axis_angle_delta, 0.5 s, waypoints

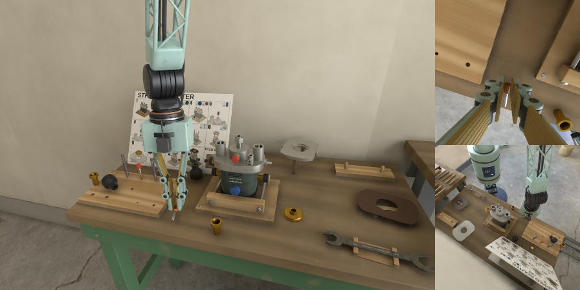R 710 181 811, -13 9 -99, -57 -82 0, 12. Base. Camera 140 341 1276, 78 -43 -45, -50 -86 -6

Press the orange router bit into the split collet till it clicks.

position: -0.7 -3.9 19.5; rotation: -0.50 -0.06 -0.86 16.7; gripper: 0.8
base: 0.0 0.0 0.0
